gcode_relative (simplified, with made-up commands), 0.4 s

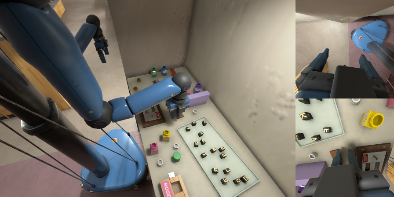R 396 -286 64, 0 1 -100, -96 29 0, 23. L 300 329 143, 1 1 -100, -56 -83 -1, 94. Base. Camera 91 -536 629, 34 57 -75, 82 -57 -6

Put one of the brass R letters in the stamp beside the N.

T1 G91 G1 X29.6 Y-106.0 Z0.1 A-0.1 B0.4 C2.1 S22.8
